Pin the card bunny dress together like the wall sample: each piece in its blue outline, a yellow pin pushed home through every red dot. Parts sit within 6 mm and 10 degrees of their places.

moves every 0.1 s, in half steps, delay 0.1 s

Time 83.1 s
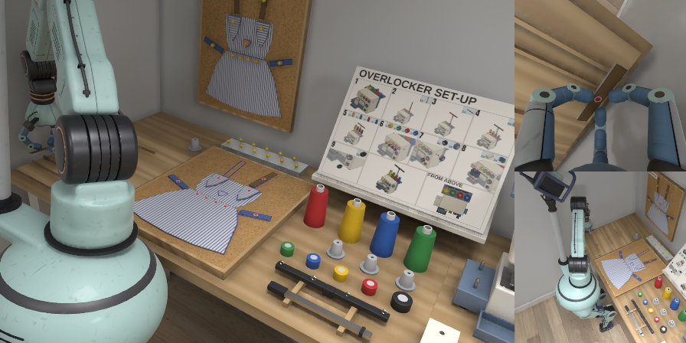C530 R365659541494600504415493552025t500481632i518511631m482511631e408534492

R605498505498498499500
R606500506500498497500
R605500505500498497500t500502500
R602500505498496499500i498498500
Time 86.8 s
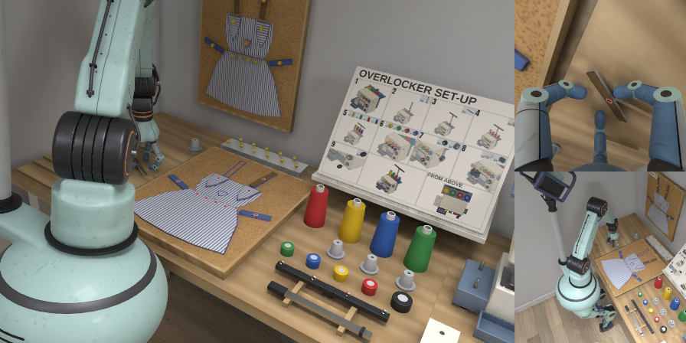C530 R428670542500600500414500551042t500471633i525514633m475514633e437533497

R511504506
R511502506
R511502506
R509502505
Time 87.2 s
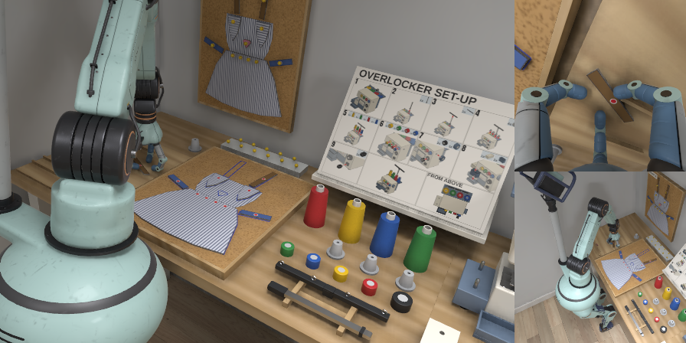C530 R431670543500600500414500551042t500471633i525514633m475514633e438534498

R505500504
hold
R495494496500496500500
R489488491500492500500
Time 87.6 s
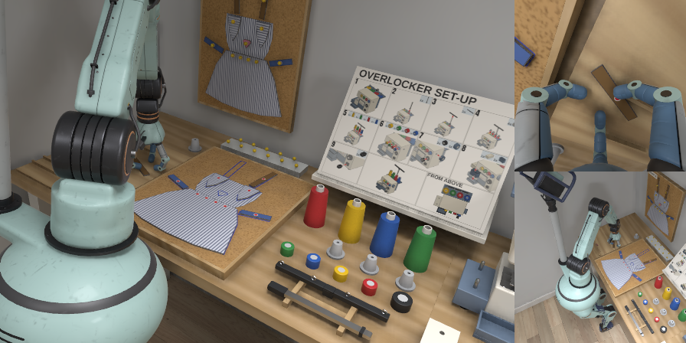C530 R432670544500600500414500551042t500471633i525514633m475514633e438534497

R488484493500488500500
R491484495500484500500
hold
R498498499
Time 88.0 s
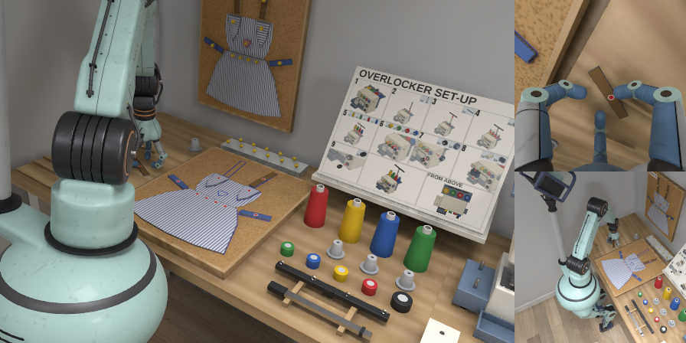C530 R429667543500600500410500543042t500471633i525514633m475514633e437532495

hold
hold
R496510499500502500500
R494520498
R496522499500502500500
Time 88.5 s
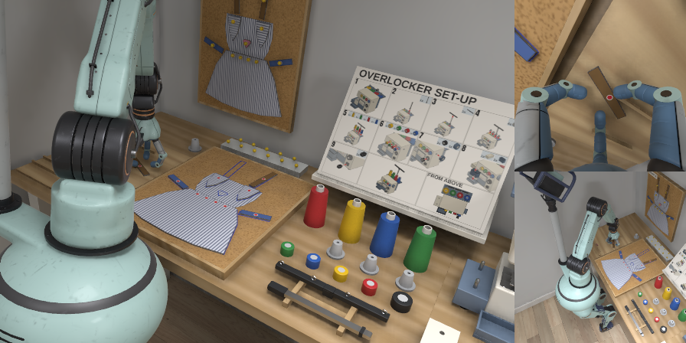C530 R429669542500600500410500543042t500471633i525514633m475514633e437533496

R498520499
hold
hold
Rt500507500i495498500m505497500
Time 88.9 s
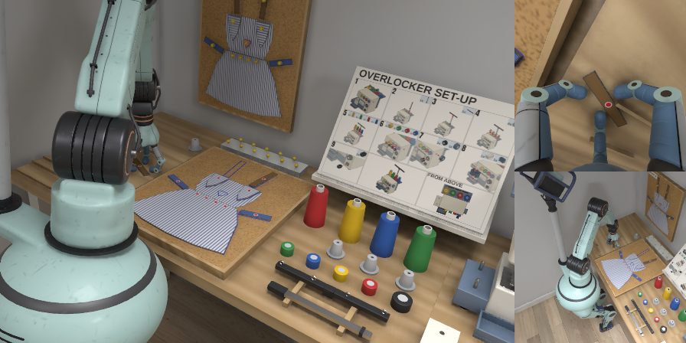C530 R428672542500600500410500544042t500471633i525514633m475514633e437535498

hold
Ri495498500
Rt500504500i495497500m505497500
Ri495497500m505497500
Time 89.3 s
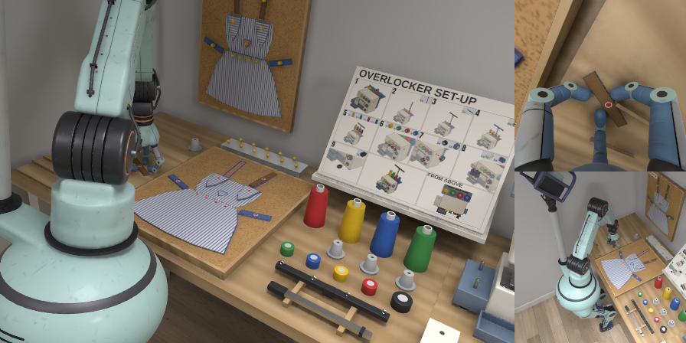C530 R428672542500600500410500544031t500478633i521512633m480512633e437535498

Rt500502500i495497500
Rt500503500i495497500m505497500
Rt500504500i500500499m505497500
R500502500t500499499i500500499m505498499
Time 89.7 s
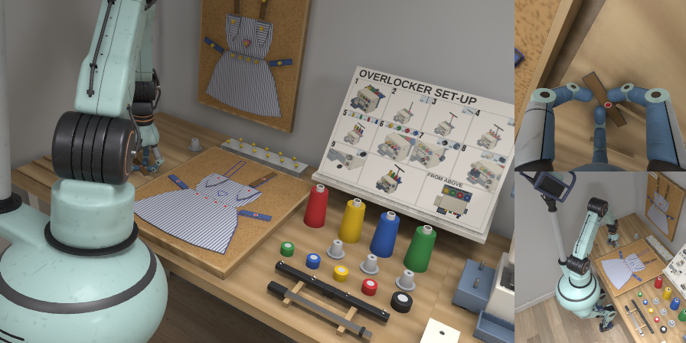C530 R428672542500600500410500544022t500480634i517510634m484508634e437534498

Rm506498499
Rm506498499
Rt500499500m506498499
Rt500503499i496498498m503499497
Rt500505499i494497497m505498496
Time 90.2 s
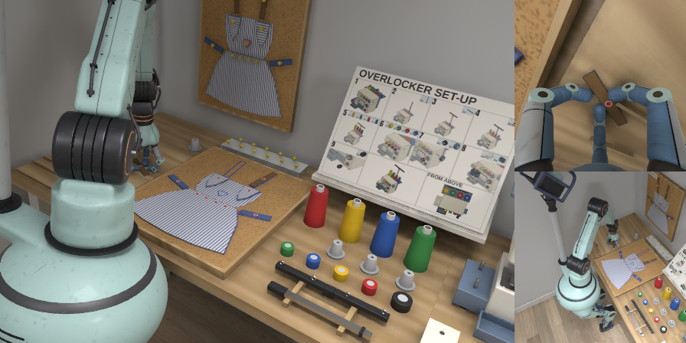C530 R428672542500600500410500544022t500479632i519510633m487506634e437535498

hold
Rt500502499
R500498500
R500486500
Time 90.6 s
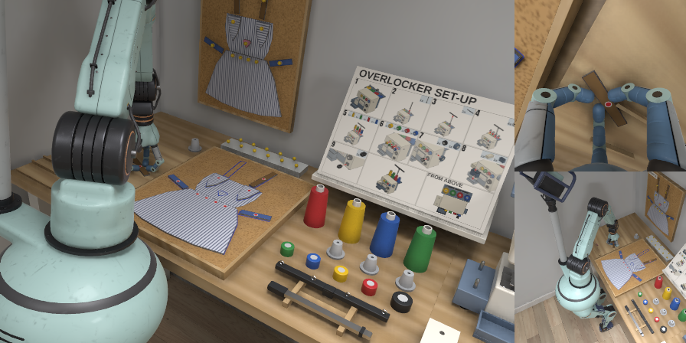C530 R428672542500600500410500544019t500482632i518510632m487505632e437534498

R500472500
R500466500i495497497
R500468500t500499500i496498497m502502499
Rt500499500i496498498m503501499
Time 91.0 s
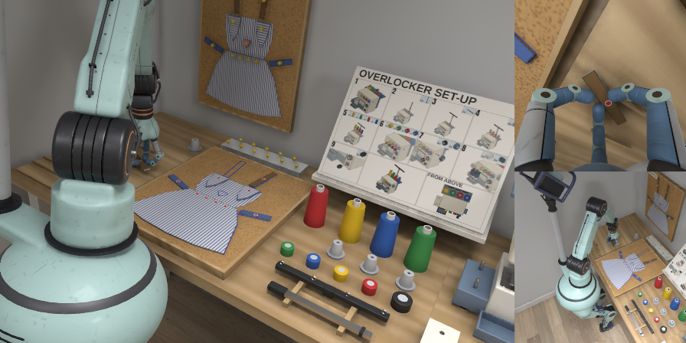C530 R428665542500600500410500544018t500482631i518510633m488504632e437530494

R500494500t500500501
Rt500501500
hold
R502498501
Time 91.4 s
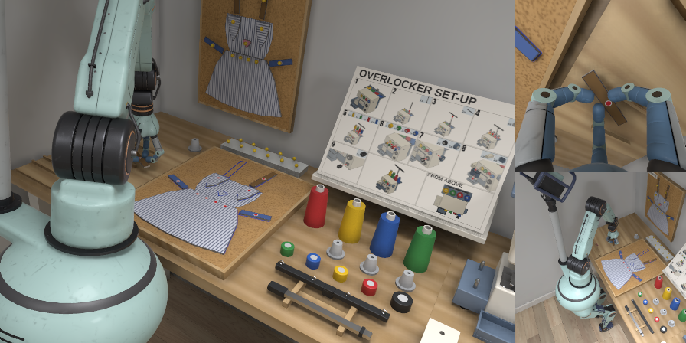C530 R428664542500600500410500544019t500482632i518510633m488504632e437530493

R512482501500504500500
R530468500500508500500
R561472499500524500500
R590486501500542500500
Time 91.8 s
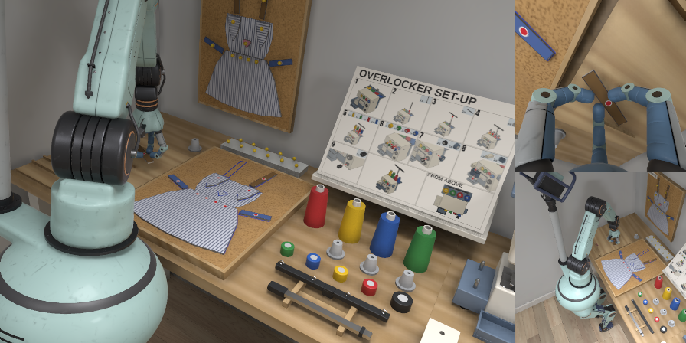C530 R436659542500600500415500552018t500482632i518510633m488504632e441527490

R603496504500552500500
R609500503498554499500
R610502501498556499500
R610500501500558497500
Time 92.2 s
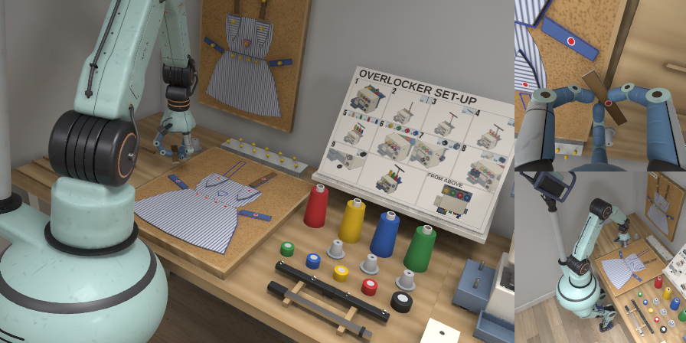C530 R459659543499600500442500582018t500482632i518510633m488504632e451528489

R610500501501556498500
R610502501501556498500
R607510502498550499500
R599516503498542499500
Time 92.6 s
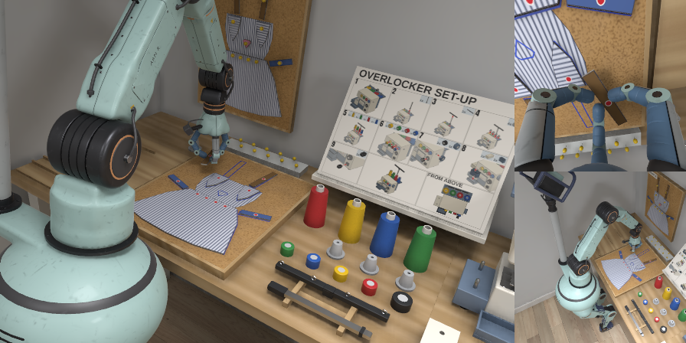C530 R483660543499600500480500598018t500482632i518510633m488504632e462532490

R577524501501526498500
R547526501501510498500
R522518501
hold
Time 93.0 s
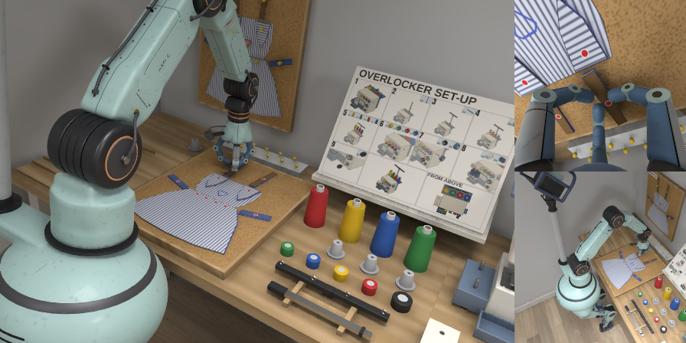C530 R495665543499600500492500600018t500482632i518510633m488504632e469537492

R500500500
hold
R500500500
R502506501
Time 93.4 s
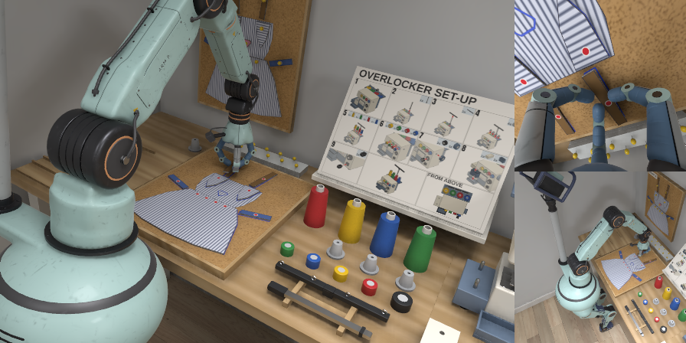C530 R495665543500600500492500600018t500482632i518510633m488504632e469537492

R503514502
R503516502
R500514503
R502510501
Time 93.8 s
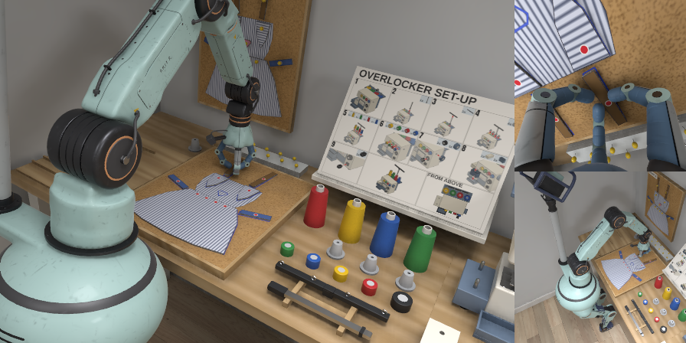C530 R496668544500600500492500600018t500482632i518510633m488504632e469539493

hold
R500502500t500499500i498499499m500503500
Rt500496501i501501500m495506501
Rt500494501i503502500m492508501
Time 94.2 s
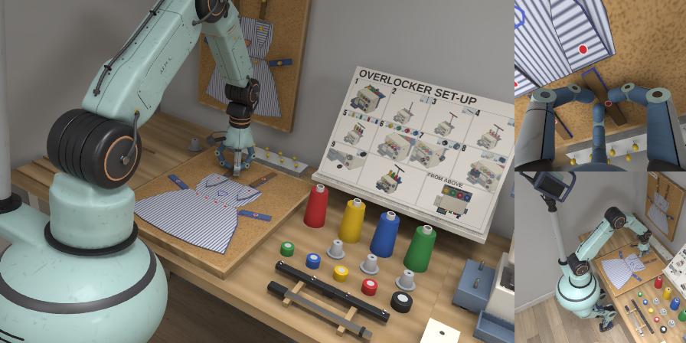C530 R496668544500600500492500600020t500481632i518510632m486506632e470540493

Rm492507501
Rt500497500i503502500
hold
hold
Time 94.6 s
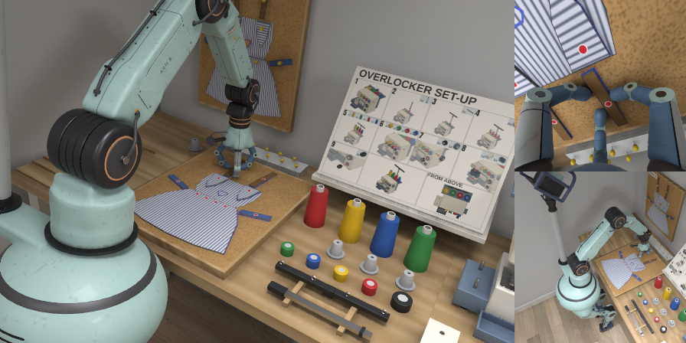C530 R496668544500600500492500600033t500476632i521512632m479512633e470540493

R500496500t500495500i504502500m496502500
R496476499t500490505i514508511m486508510
R486454499500502500500t500483512i515509512m485509512
R459444494502508501500t500484512i512507510
R435446490500516503500t500489509i508505506m492505506
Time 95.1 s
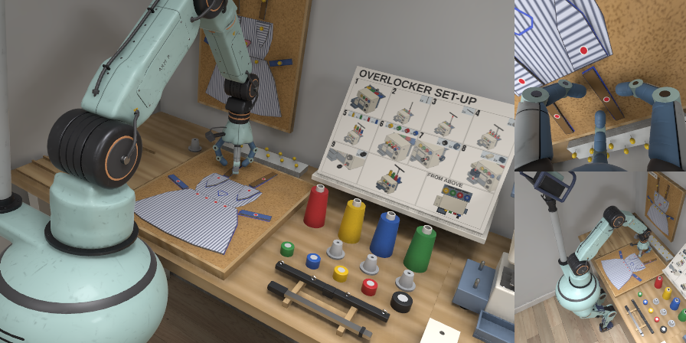C530 R493662544500600500493500600061t500463641i534520643m466520643e466534490

R410468486502524504500t500495503
R397490483501532506500
R392500483502534507500
R389502483502534507500t500498501
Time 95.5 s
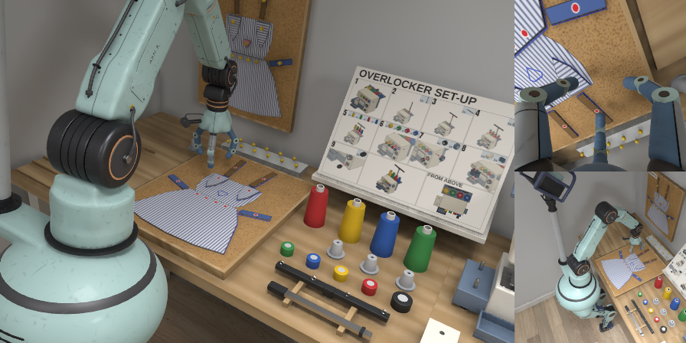C530 R473656541497600502513498599075t500455646i540523647m460523647e456526485

R391500484501534508500t500499501
R391500484501534508500
R391502484501534508500
R389502483500534510500
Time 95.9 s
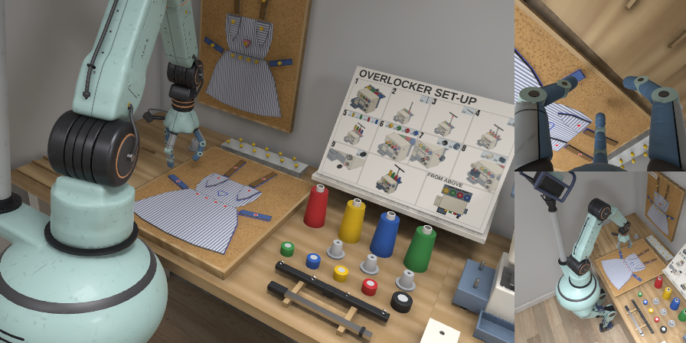C530 R449656537493600505538498592076t500454647i540523647m460523647e447522483

R391500484498534509500
R394500484498534509500
R391502484500534510500
R391502484500532510500
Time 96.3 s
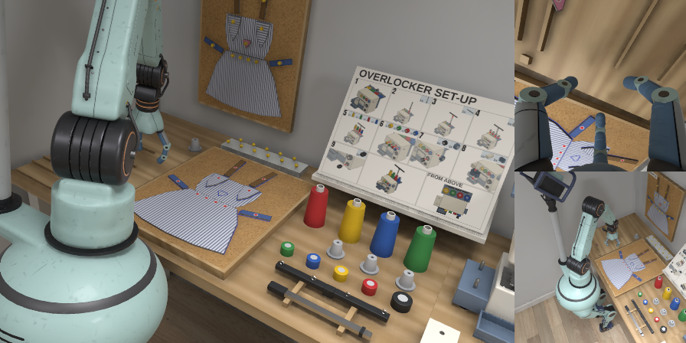C530 R425656533489599507561501580076t500454647i540523647m460523647e438521482

R389502483498534509500
R391502484498534509500
R394502484498532509500
R403500486498530509500
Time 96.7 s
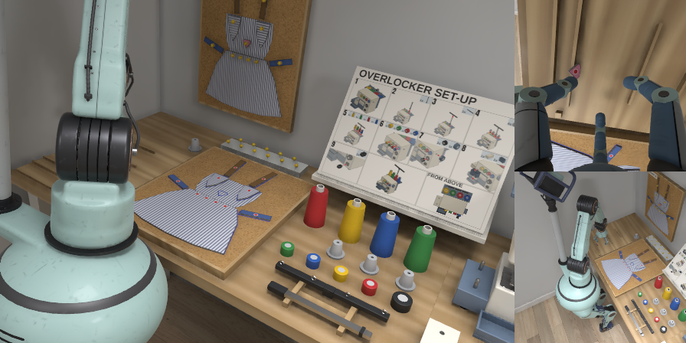C530 R401657530485598510578506562076t500454647i540523647m460523647e428521482

R425500490498524509500
R451500495500516507500
R477500497
hold
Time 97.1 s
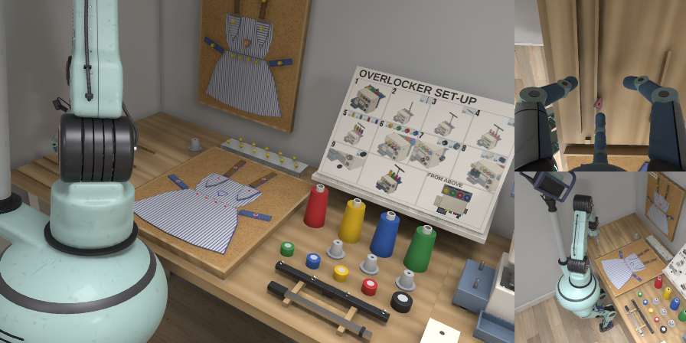C530 R386657527482598511587510549076t500454647i540523647m460523647e422521482

hold
hold
R499512502
R499522502
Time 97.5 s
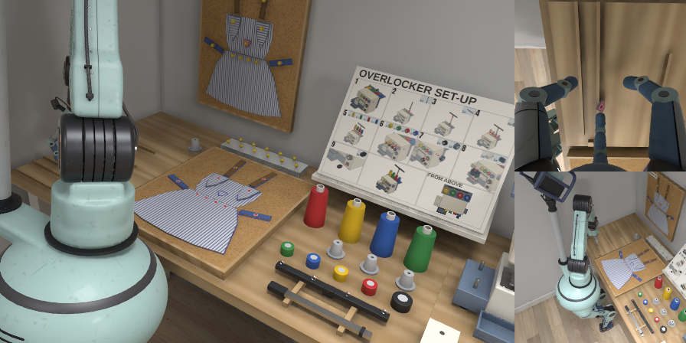C530 R386657527481598512587511549076t500454647i540523647m460523647e422522483

R500522503
R499516502
R498512499
R498508496
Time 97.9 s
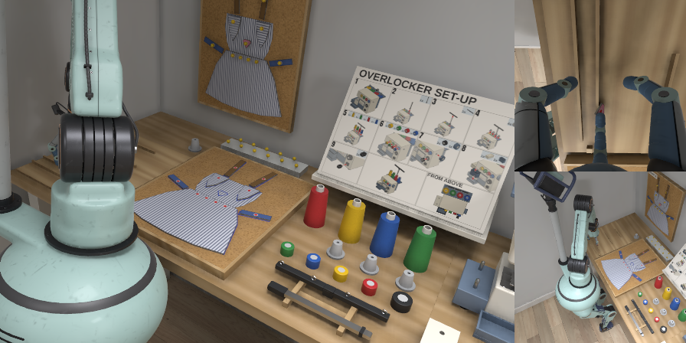C530 R385661528481598511587511549076t500454647i540523647m460523647e421524485

R496506495
R496504495
R498504496
R500506497
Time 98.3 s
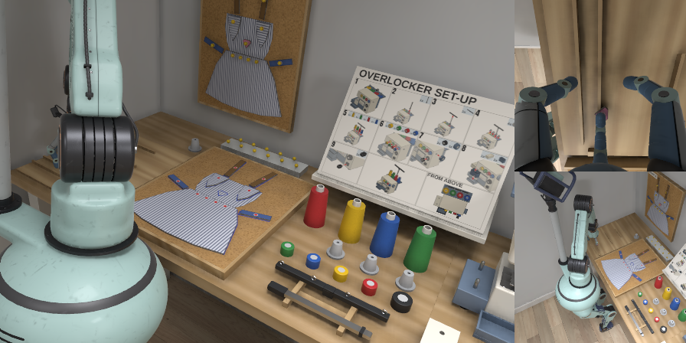C530 R385662527481598511586511549076t500454647i540523647m461524647e420525486

hold
Rm498499500
hold
Rm497499501
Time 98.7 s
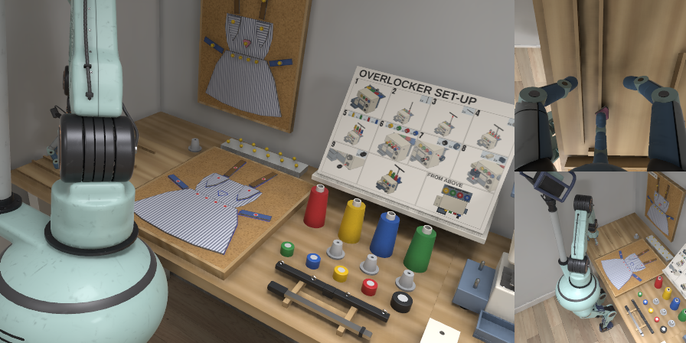C530 R385662527482598511586510549075t500454647i540523647m462523646e420525486

Rm496499501
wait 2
R499502502m495499501
R500500503
R502502504m495499501
R504502505
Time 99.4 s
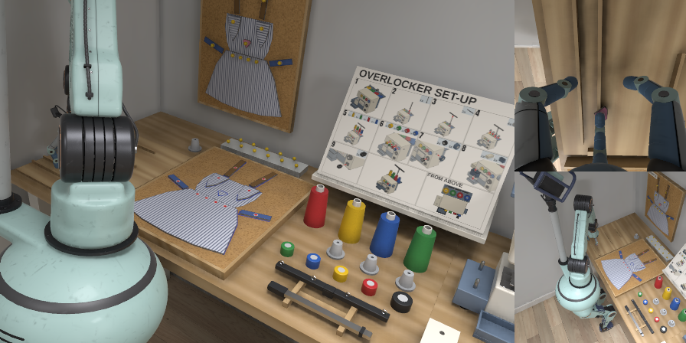C530 R385662527482598511586511549076t500454647i540523647m459521646e421525486

R502504507
R504506508m498502501
R504506508
R504508508m499504501
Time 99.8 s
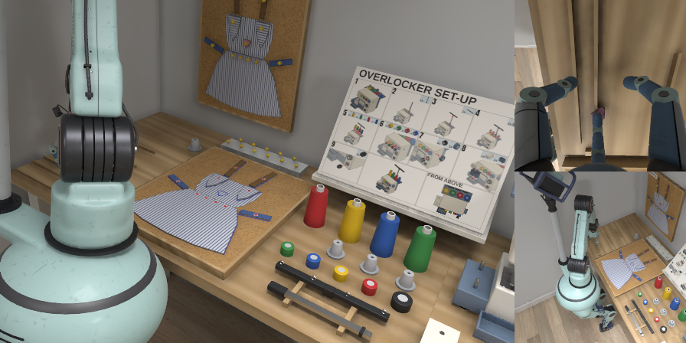C530 R386662529482598511587511549076t500454647i540523647m458518646e421525486

R502510507
R502512507m499505501
R504514508m499506502
R504510508m499504501
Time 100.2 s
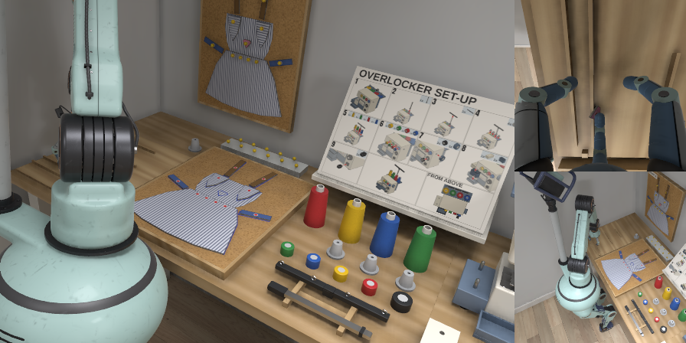C530 R387664530482598511586511549077t500454647i540523647m459523647e421526488

R505504509
R506502512m501500500
R507500513m501498499
R509500515
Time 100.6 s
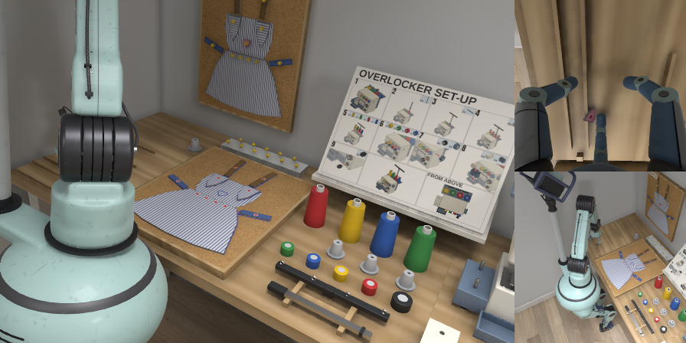C530 R388665533481598511586511549077t500454647i540523647m459525648e422527489

R509500515m501498499
R507500513
R505500509
hold
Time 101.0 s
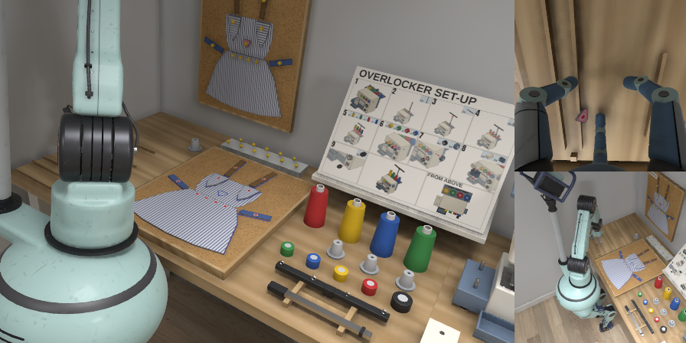C530 R390665535481598511587511549076t500454647i540523647m460523647e423528490

hold
hold
R511500486
R521500473
R520500467
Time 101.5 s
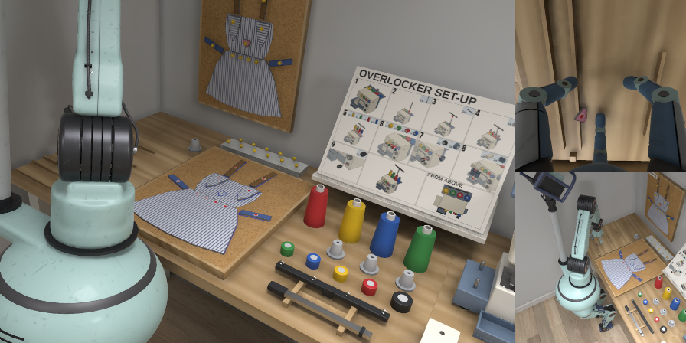C530 R392665533481598511586511549076t500454647i540523647m460523647e424527489

R513502467
R499502472
R489502479
R486502492
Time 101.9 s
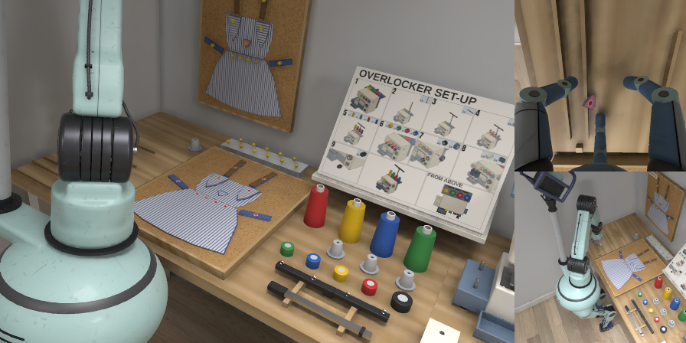C530 R393665527481598512586511549076t500454647i540523647m460523647e424525487

R486502502
R490500507
R490500510
R490500510
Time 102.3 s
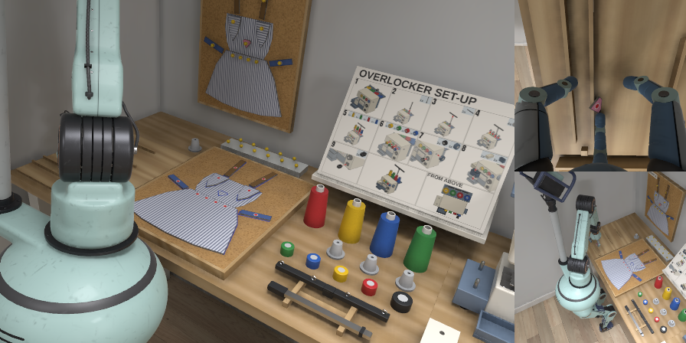C530 R391665527481598511587511549076t500454647i540523647m460523647e423526488

R490500510
R490500510
R490500507
R486500505
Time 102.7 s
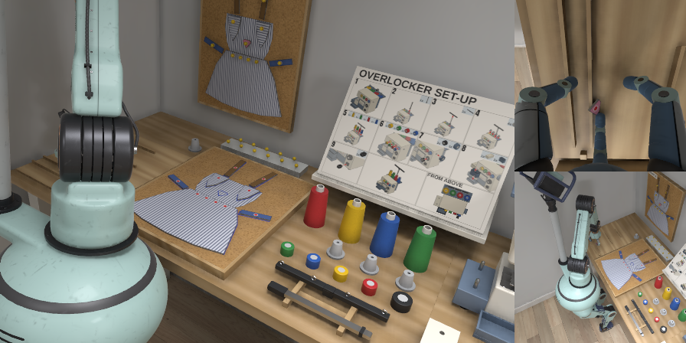C530 R388665529481598511587511549076t500454647i540523647m460523647e421527489

R488500503
R488500503
R486500505
R488500506
